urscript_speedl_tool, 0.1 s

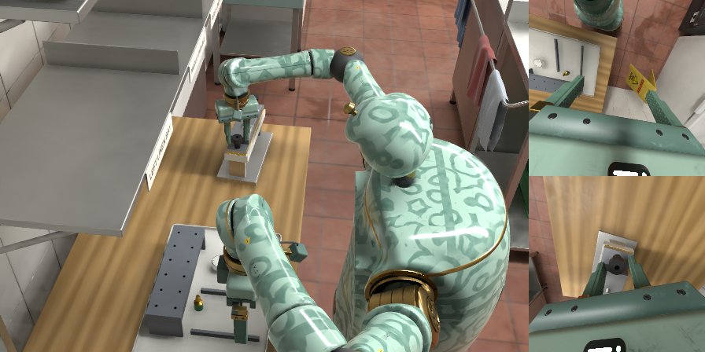R -60 1059 1374, 0 100 0, -96 0 -29, 40. L -18 869 646, 0 100 -1, -11 -1 -99, 110. Base. Camera 1221, 1 66 75, 100 -2 0

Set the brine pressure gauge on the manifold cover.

speedl(in_tool([0.007, 0.004, -0.118, 0.00, 0.00, -0.14]), a=5) # right
rq_move(163) # right
speedl(in_tool([0.000, 0.000, 0.000, 0.00, 0.00, 0.00]), a=5) # left
rq_move(0) # left
set_base([0.000, 0.000, 0.00])
